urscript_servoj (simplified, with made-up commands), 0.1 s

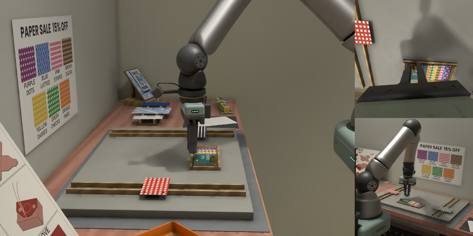R joints 24 41 39 110 -37 43 -152, 524 53 71, 0 0 -100, 16 -99 0, 15. Torso joints 519. Base. Camera 490 1142 422, 6 -97 -24, -100 -6 -1
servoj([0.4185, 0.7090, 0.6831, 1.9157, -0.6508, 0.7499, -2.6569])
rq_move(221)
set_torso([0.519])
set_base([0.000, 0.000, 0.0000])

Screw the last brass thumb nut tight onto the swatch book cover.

servoj([0.4910, 0.7564, 0.8087, 1.9468, -0.7807, 0.7840, -2.8820])
rq_move(235)
set_base([0.000, 0.000, 0.0001])
